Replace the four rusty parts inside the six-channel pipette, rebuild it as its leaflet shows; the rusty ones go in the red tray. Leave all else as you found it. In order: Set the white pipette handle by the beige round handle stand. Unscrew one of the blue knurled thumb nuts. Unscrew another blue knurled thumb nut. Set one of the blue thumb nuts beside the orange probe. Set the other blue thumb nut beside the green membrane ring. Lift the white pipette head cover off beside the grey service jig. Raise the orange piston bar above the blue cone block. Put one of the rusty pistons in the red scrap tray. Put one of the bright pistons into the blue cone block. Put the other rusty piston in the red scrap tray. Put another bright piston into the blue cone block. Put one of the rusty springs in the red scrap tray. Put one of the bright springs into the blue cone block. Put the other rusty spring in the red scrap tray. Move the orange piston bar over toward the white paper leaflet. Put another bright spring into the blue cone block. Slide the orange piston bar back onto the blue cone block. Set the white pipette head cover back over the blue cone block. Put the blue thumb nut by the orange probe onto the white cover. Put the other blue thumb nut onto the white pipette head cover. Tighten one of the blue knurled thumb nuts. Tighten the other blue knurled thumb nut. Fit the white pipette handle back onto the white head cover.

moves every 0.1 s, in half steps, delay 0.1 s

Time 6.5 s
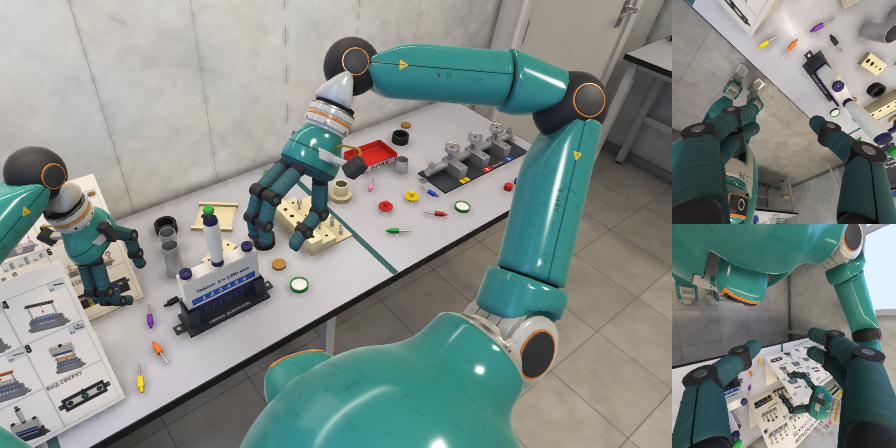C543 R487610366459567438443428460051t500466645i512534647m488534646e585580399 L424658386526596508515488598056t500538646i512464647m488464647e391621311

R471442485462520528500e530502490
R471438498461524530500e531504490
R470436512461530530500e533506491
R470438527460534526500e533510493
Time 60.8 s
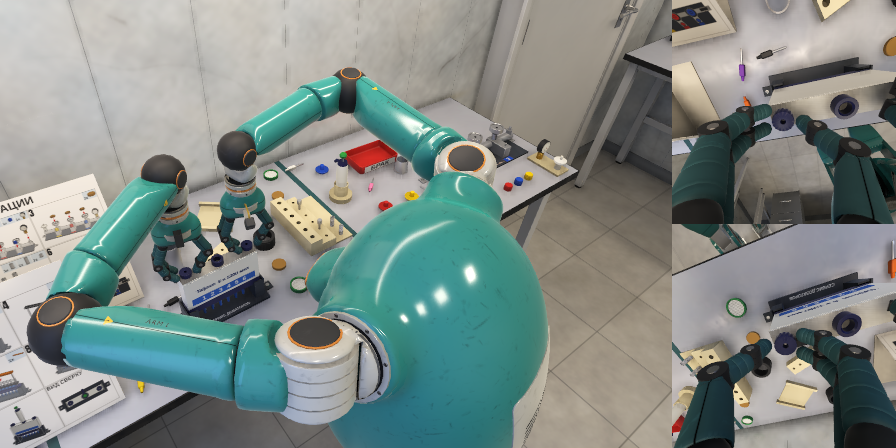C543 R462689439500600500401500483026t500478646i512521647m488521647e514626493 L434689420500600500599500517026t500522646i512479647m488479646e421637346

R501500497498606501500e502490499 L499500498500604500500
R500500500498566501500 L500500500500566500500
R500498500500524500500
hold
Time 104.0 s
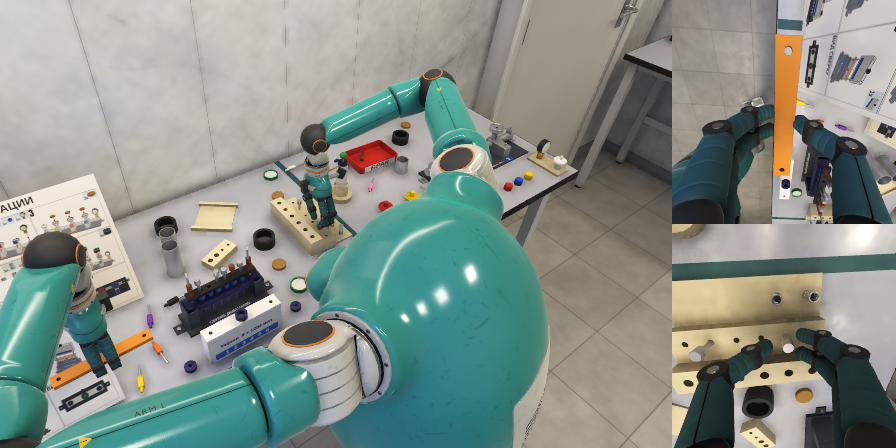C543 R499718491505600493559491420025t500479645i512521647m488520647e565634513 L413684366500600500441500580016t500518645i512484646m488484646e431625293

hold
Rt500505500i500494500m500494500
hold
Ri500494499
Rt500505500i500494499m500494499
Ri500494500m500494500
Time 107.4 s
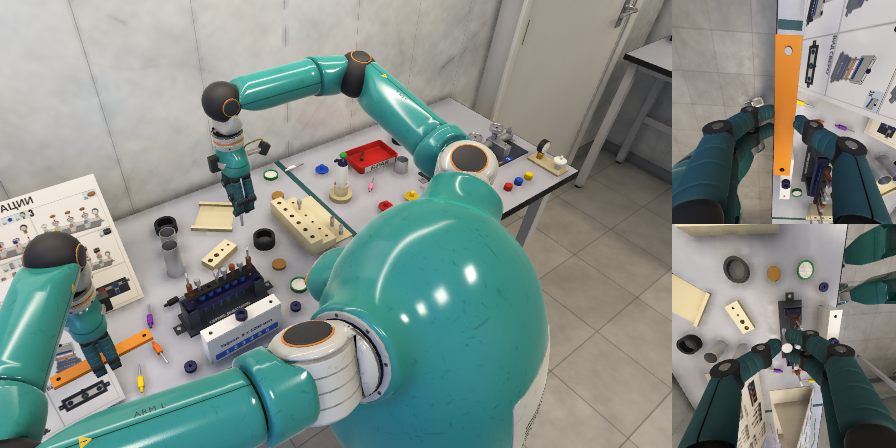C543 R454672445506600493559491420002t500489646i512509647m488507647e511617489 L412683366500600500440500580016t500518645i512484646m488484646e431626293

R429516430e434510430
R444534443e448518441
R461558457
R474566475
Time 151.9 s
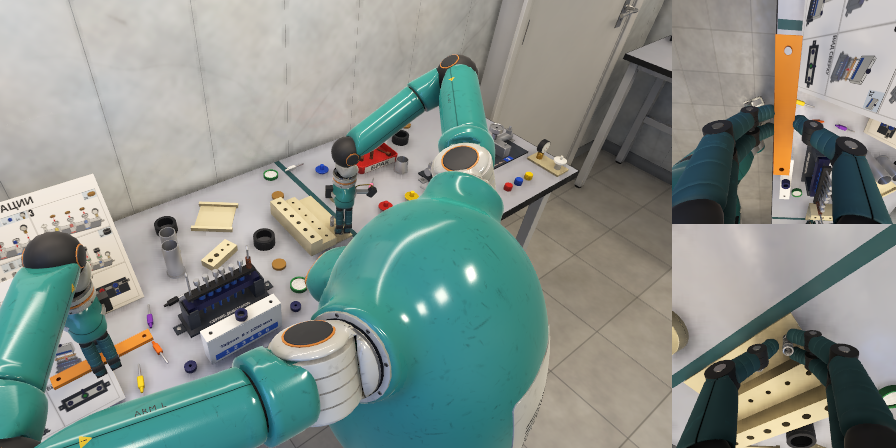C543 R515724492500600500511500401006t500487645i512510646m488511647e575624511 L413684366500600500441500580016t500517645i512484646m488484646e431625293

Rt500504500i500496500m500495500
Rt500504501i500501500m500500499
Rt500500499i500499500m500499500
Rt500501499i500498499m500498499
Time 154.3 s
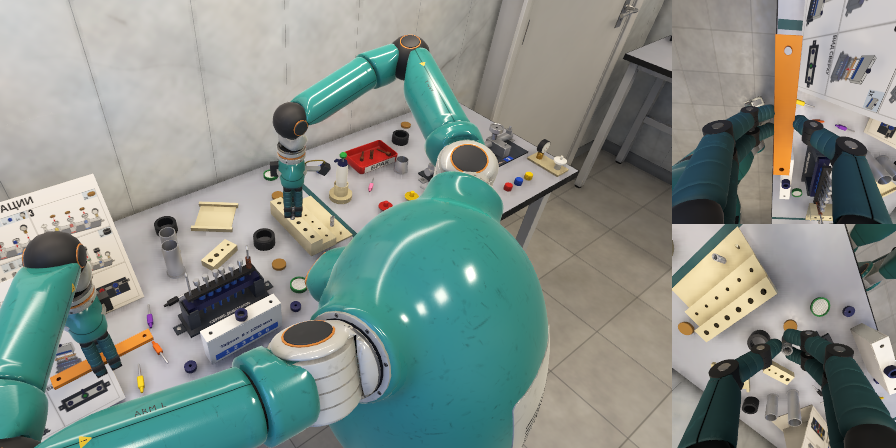C543 R478685461500600501513501401001t500489645i512508647m488508647e540611505 L413684366500600500441500580016t500517645i512484646m488484646e431625293

R427458436e417482459
R425466435498498501500e416488453
R421478432e415494447
R418486430e416498439
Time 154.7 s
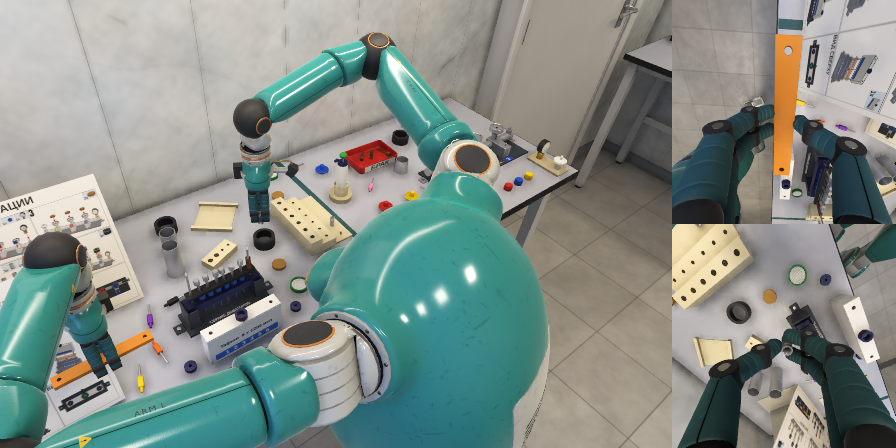C543 R464678449500600500513500401001t500489645i512508647m488508647e522608494 L413683366500600500441500580016t500517645i512484646m488484646e431625293

R418494430500498500500e418506434
R418494431e422508430
R418494431e428508424
R420496430e435512419
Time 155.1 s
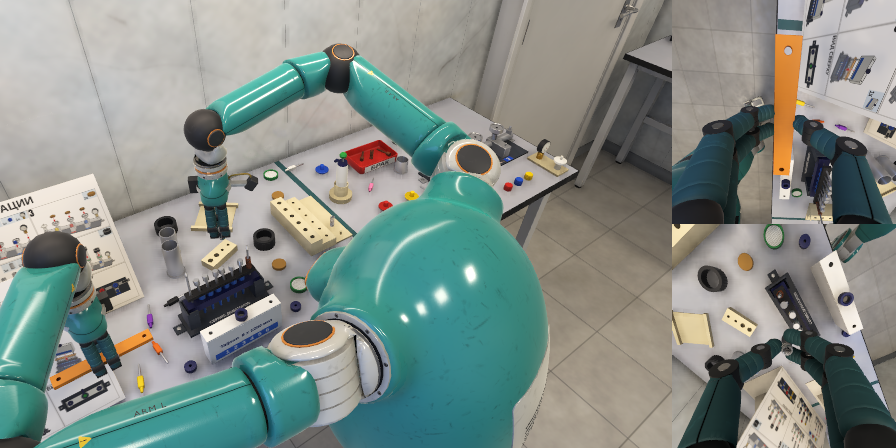C543 R445677433501600500514500401001t500489645i512508647m488508647e504609478 L413684366500600500441500580016t500517645i512484646m488484646e431625293

R424494433e443512417
R429500439499498503500e450516418
R439512450e460522429
R454518463e469520442
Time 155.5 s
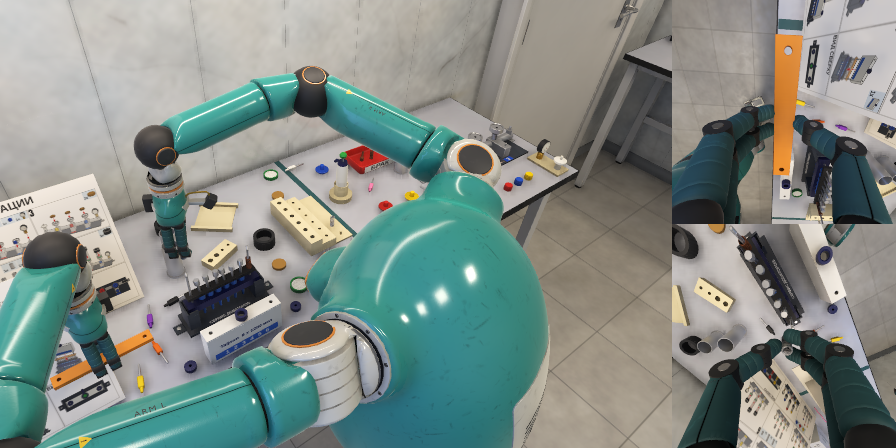C543 R430678419500600500515500401001t500489645i512508647m488508647e493613460 L413684366500600500441500580016t500517645i512484646m488484646e431625293

R473528478
R487528491
R495518498
R500508500500500500500
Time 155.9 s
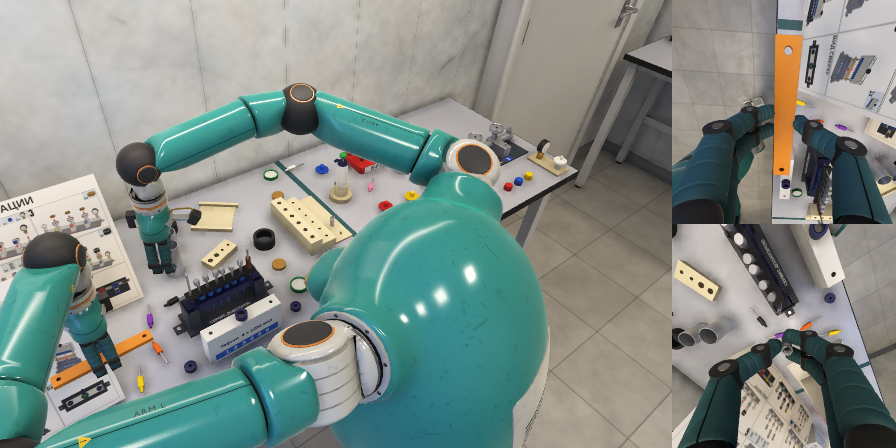C543 R426683416500600500515500401001t500489645i512508647m488508647e490617455 L413684366500600500441500580016t500517645i512484646m488484646e431625293

hold
hold
hold
R509500504
R518500509
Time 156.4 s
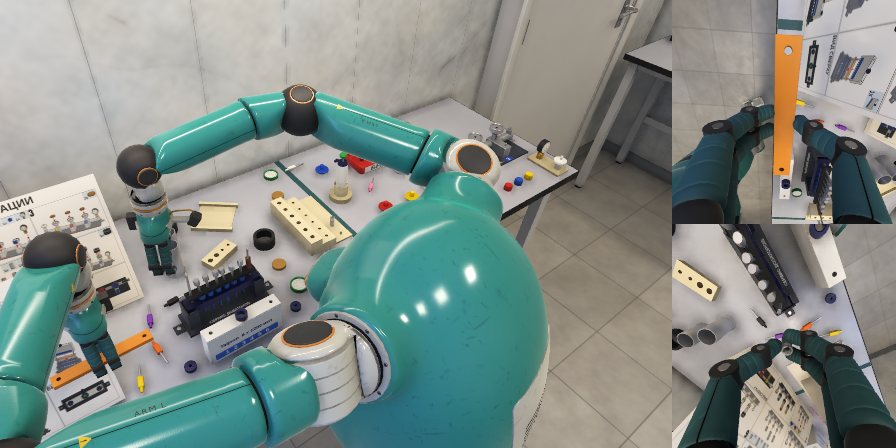C543 R427683416500600500515500401001t500489645i512508647m488508647e490617456 L413684366500600500441500580016t500517645i512484646m488484646e431625293

R521500510
R521502510
R522502509
R521502510
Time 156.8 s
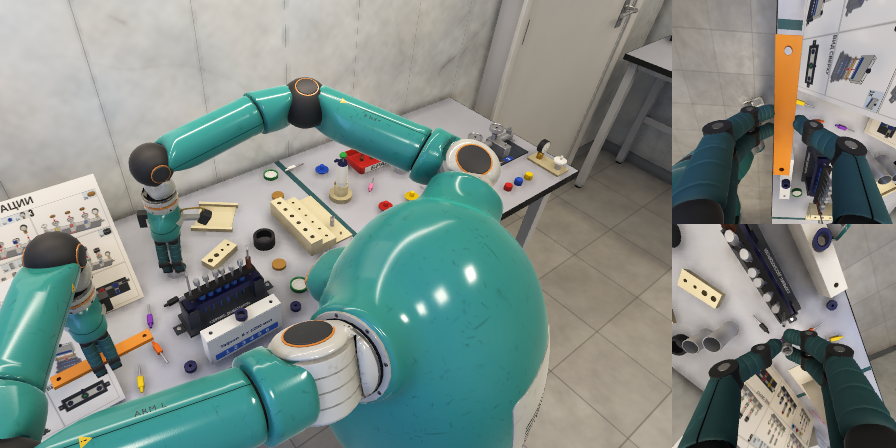C543 R432683419500600500515500401001t500489645i512508647m488508647e492616462 L413684366500600500441500580016t500517645i512484646m488484646e431625293

R514508506
R508514503
R503516501
R500512500
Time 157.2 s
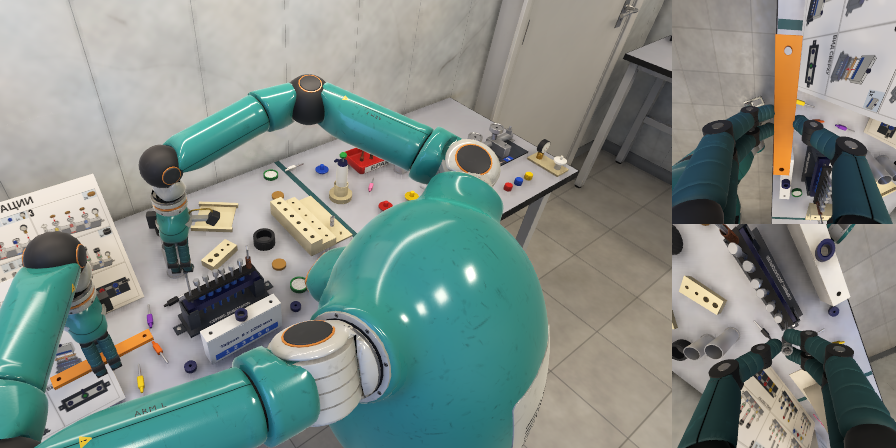C543 R434686419500600500515500401001t500489645i512508647m488508647e493617464 L413684366500600500441500580016t500517645i512484646m488484646e431625293

R500508500
hold
hold
hold
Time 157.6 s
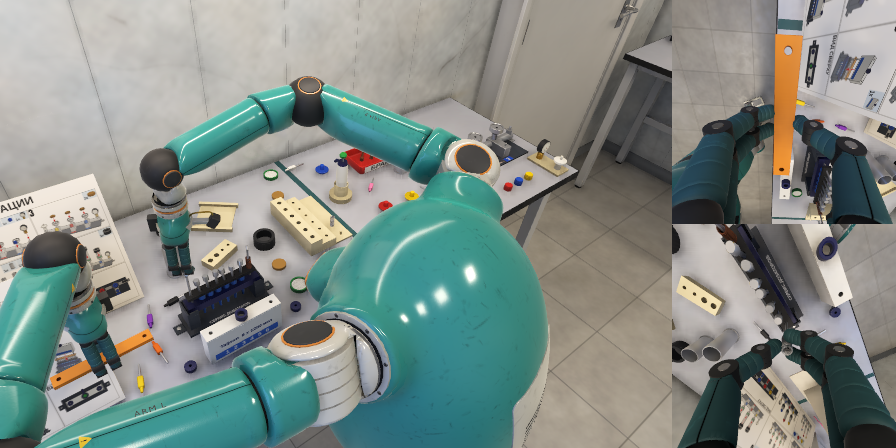C543 R434687419500600500515500401001t500489645i512508647m488508647e493617464 L413684366500600500441500580016t500517645i512484646m488484646e431625293

R500510500
R500522500e496506497
R500534500e496510497
R498536501
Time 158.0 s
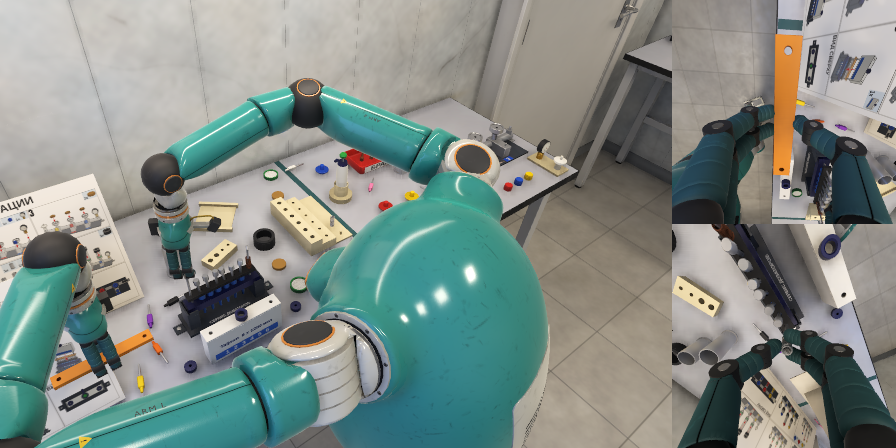C543 R434691419500600500515500401001t500489645i512508647m488508647e493619464 L413684366500600500441500580016t500517645i512484646m488484646e431625293

R500540500
R500540500
R500536500
R498528501
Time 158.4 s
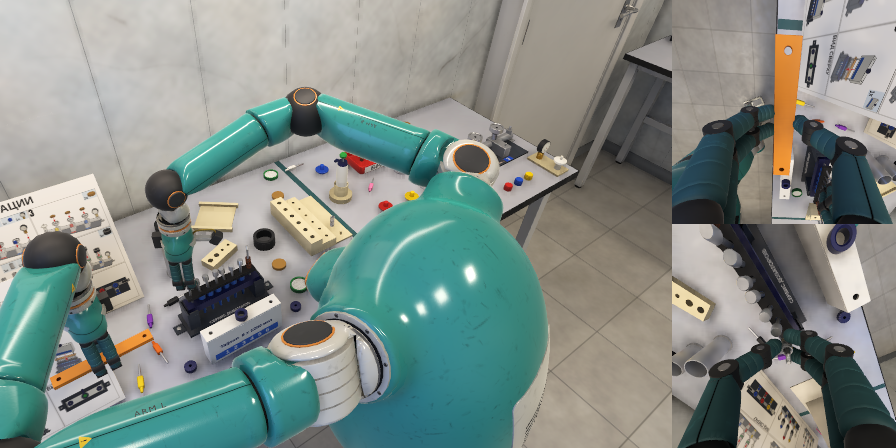C543 R434700419500600500515500401001t500489645i512508647m488508647e492624464 L413684366500600500441500580016t500517645i512484646m488484646e431625293

R500522500
R500516500
R500510500
hold
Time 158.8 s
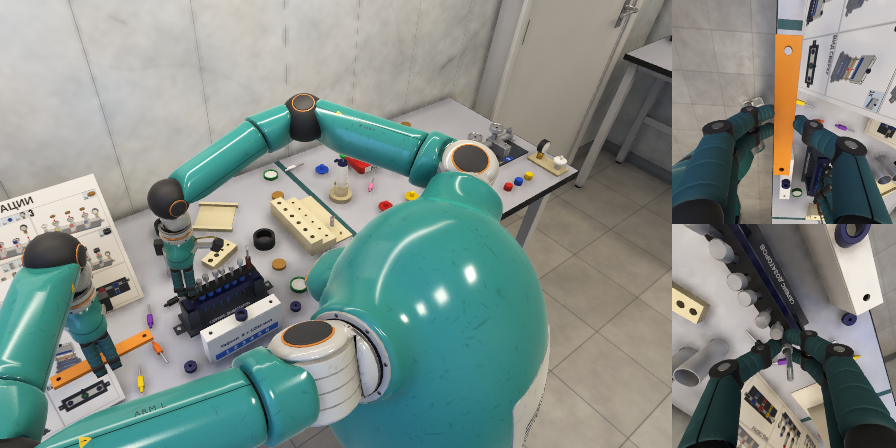C543 R433703420500600500515500401001t500490645i512507647m488508647e492626464 L413684366500600500441500580016t500517645i512484646m488484646e431625293

hold
hold
Rt500501500i500499500
R500500500500498500500
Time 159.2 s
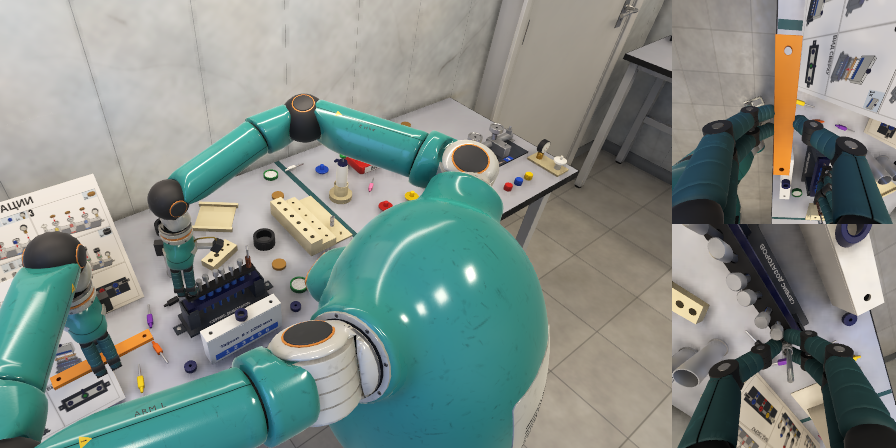C543 R434703419500600500515500401001t500489645i512507647m488508647e492626464 L413684366500600500441500580016t500517645i512484646m488484646e431625293

Rt500499500i500501500m500501500
R500498500500500500500t500498500i500503500m500503500
R500484500t500496500i500504500m500504500
R500466500t500495500i500506500m500506500
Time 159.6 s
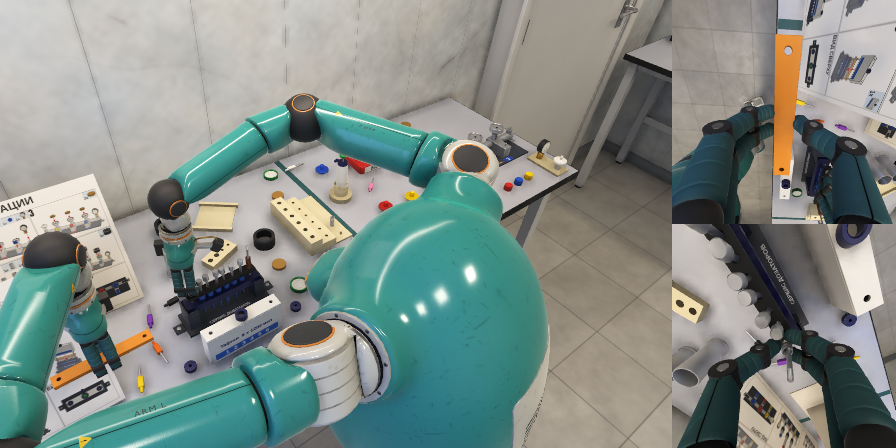C543 R434701420500600500516500401007t500486645i512510647m488511647e492625464 L413684366500600500441500580016t500517645i512484646m488484646e431625293

R502448499t500492500i500512500m500512500
R503436501500498500500t500494500i500512499m500512499e507458501
R507424505500486500500i500507500m500507500
R517422512500472500500i500501500m500501500
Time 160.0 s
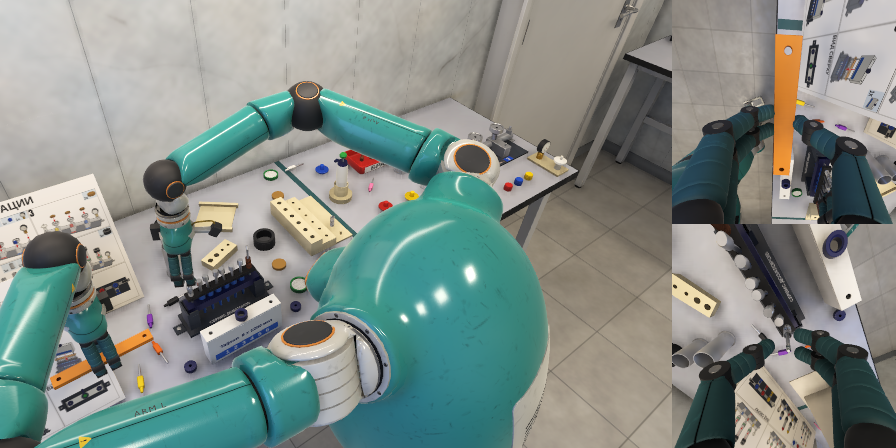C543 R434688420500600500520500402024t500480645i512521646m488521646e493617465 L413684366500600500441500580016t500517645i512484646m488484646e431625293

R538444526500456500500
R554468540500444500500m500498500
R560484544502440499500e541486560
R559488542501438497500e543488554
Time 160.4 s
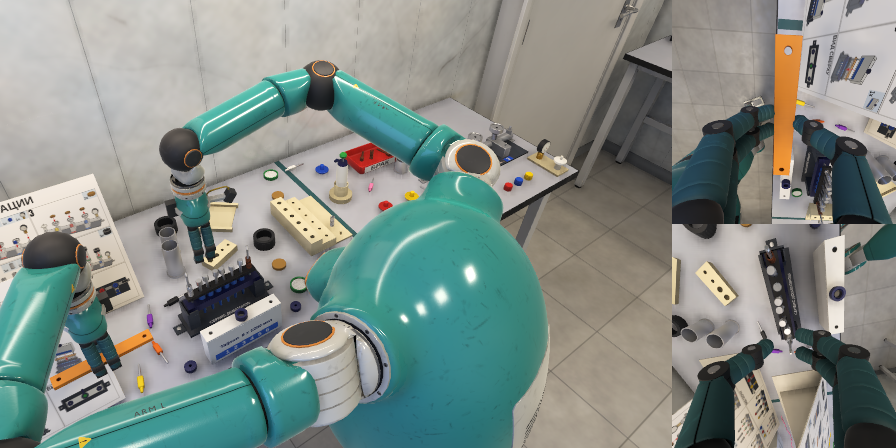C543 R445679427499600500556501417023t500480645i512520646m488520646e501612476 L413684366500600500441500580016t500517645i512484646m488484646e431625293

R558490540499438498500e545494554
R559492542500440500500e549498554
R556506541502450499500e544504547
R547516535502462499500e538508539
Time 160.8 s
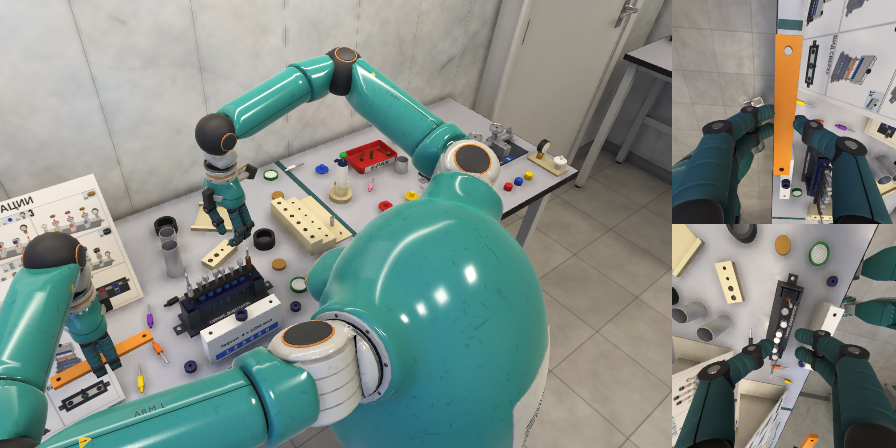C543 R457678437499600500586501449023t500480645i512520646m488520646e512611488 L413684366500600500441500580016t500517645i512484646m488484646e431625293

R529528521499478498500
R513528509
R505520502
hold
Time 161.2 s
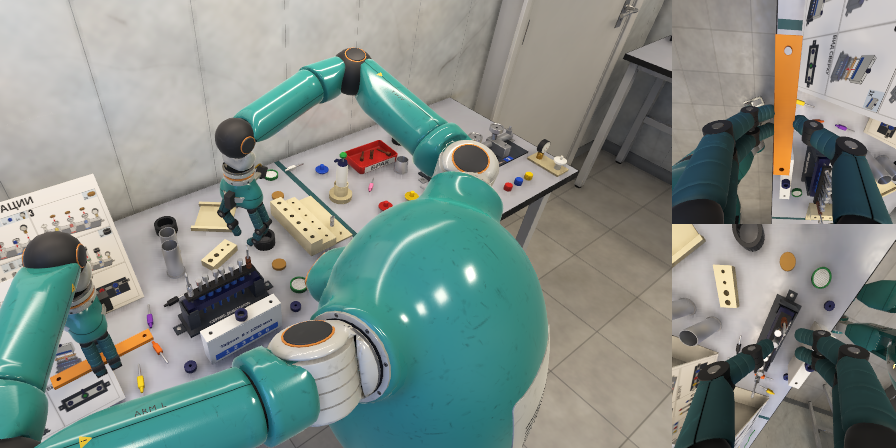C543 R462683439500600500591500458023t500480645i512520646m488520646e515615492 L413684366500600500441500580016t500517645i512484646m488484646e431625293

hold
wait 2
R496514502
R496528500
R496538500
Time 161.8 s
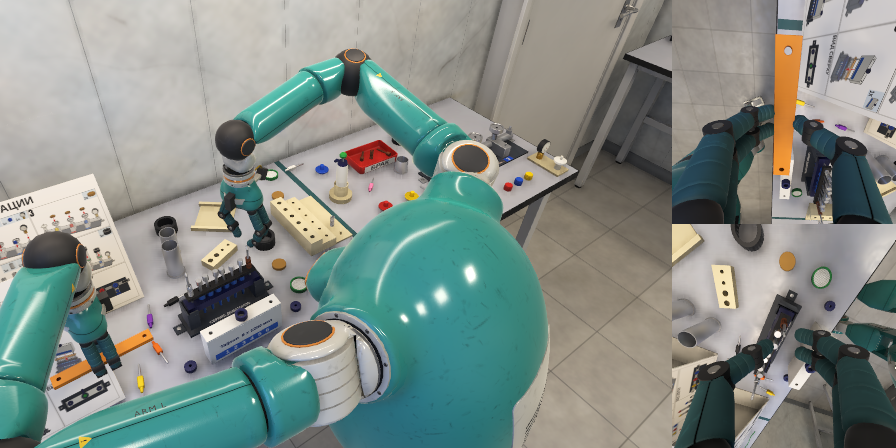C543 R461686440500600500590500457023t500480645i512520646m488520646e514616492 L413684366500600500441500580016t500517645i512484646m488484646e431625293

R496540502500502500500
R498544501
R500546500
R500542500e494516496
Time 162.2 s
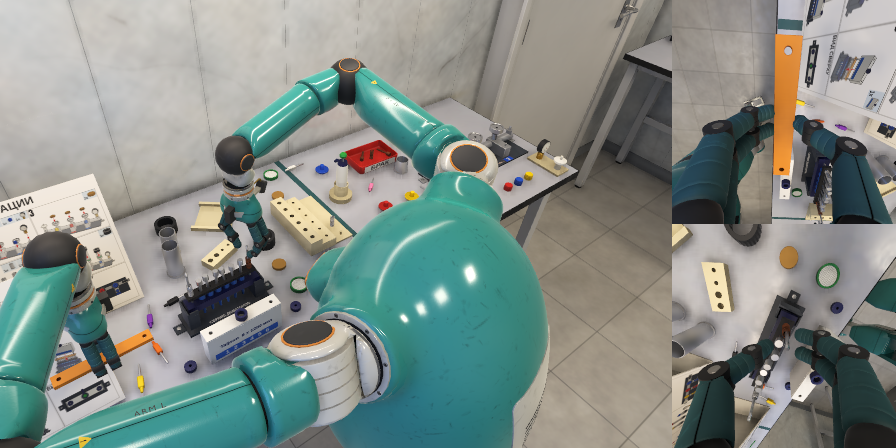C543 R461696440500600500590500457023t500480645i512520646m488520646e513622492 L413684366500600500441500580016t500517645i512484646m488484646e431625293

R498534501
R498524501
R500520500
R500510500
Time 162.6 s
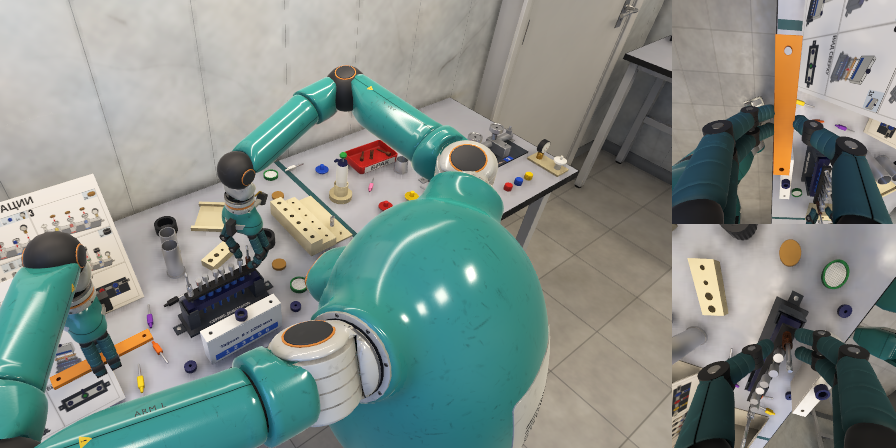C543 R461702440500600500590500457023t500480645i512520646m488520646e512625491 L413684366500600500441500580016t500517645i512484646m488484646e431625293

hold
hold
Rt500503500i500496500m500496500
Rt500504500i500495500
Rt500504500m500496500
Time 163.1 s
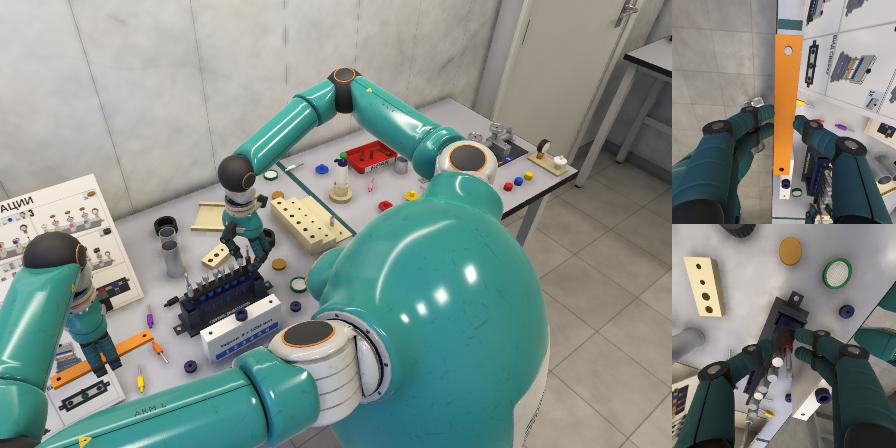C543 R461703440500600500590500457018t500482645i512517646m488517646e512625491 L413684366500600500441500580016t500517645i512484646m488484646e431625293

Rt500504500i500495500m500496500
Rt500504500i500495500m500496500
Rt500504500i500495500m500495500
Rt500504500i500495500m500495500
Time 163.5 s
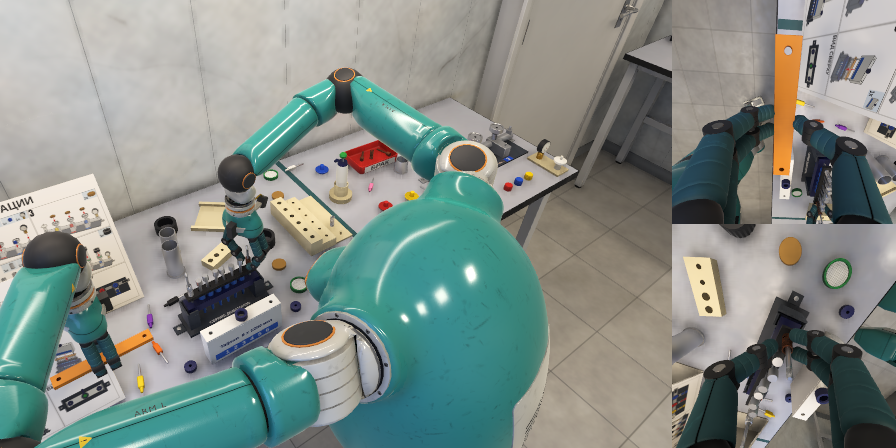C543 R461703440500600500590500457009t500486645i512512647m488513646e512625491 L413684366500600500441500580016t500517645i512484646m488484646e431625293

Rt500504500i500495500m500495500
Rt500504500i500495500m500495500
Rt500499500i500499500m500495500
Rt500502499i500498499m500499499
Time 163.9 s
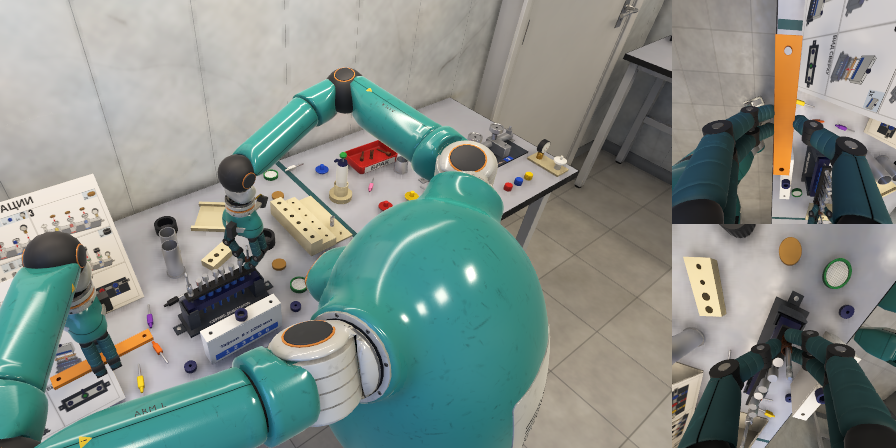C543 R461703440500600500590500457002t500489646i512508647m488509647e512625491 L413684366500600500441500580016t500517645i512484646m488484646e431625293

hold
Rt500504499i500497499m500499499
hold
hold
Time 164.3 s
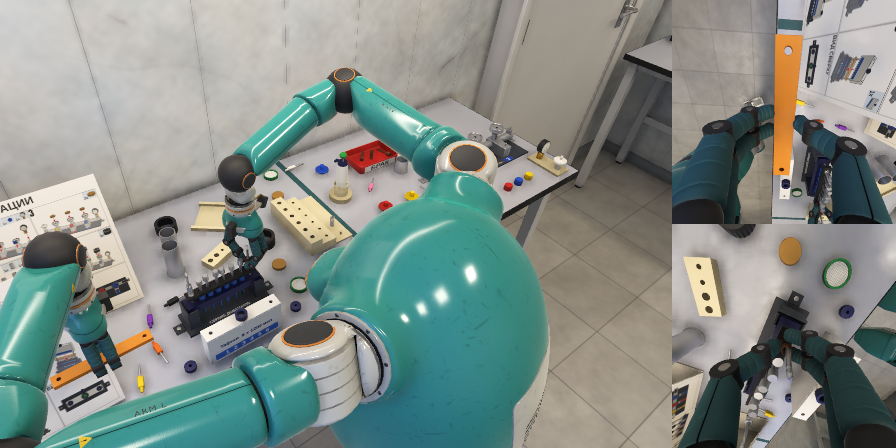C543 R461703440500600500590500457002t500490645i512508647m488509646e512625491 L413684366500600500441500580016t500517645i512484646m488484646e431625293

R500482500t500502499
R500462500
R500444500
R503432501
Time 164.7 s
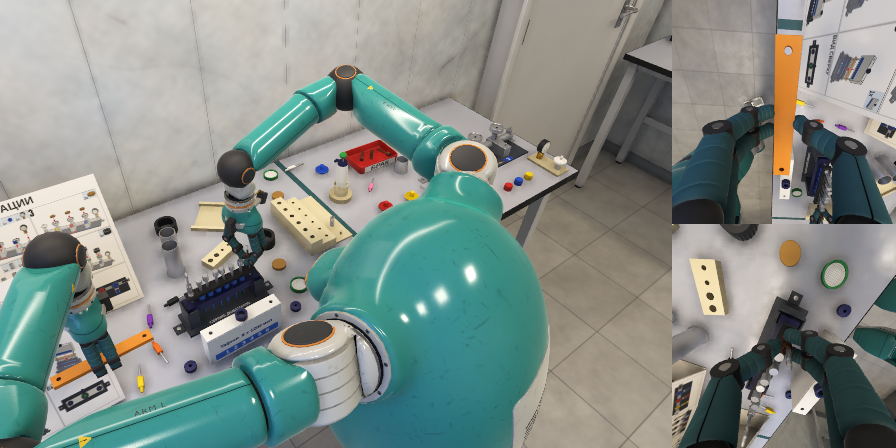C543 R461695440500600500590500457001t500490645i512508647m488509647e513621492 L413684366500600500441500580016t500517645i512484646m488484646e431625293

R504416504502502499500
R511412517502504499500e525448505
R529438548503510501500e548458525
R546472578503516501500e572480545
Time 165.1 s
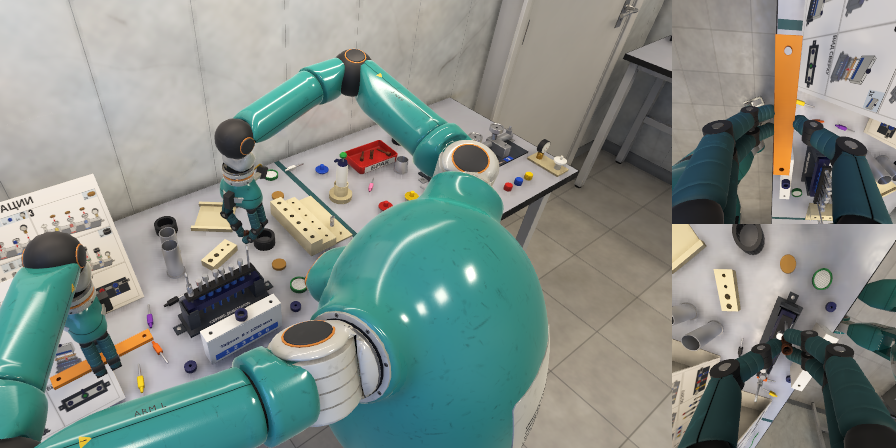C543 R462679443500600501589501454001t500490645i512508647m488509647e520611494 L412684366500600500441500580016t500517645i512484646m488484646e431625293

R554494594503518501500e583494550
R556500597505520502500e588496545
R555504596505524502500e589500538
R555506596505526502500e587500530
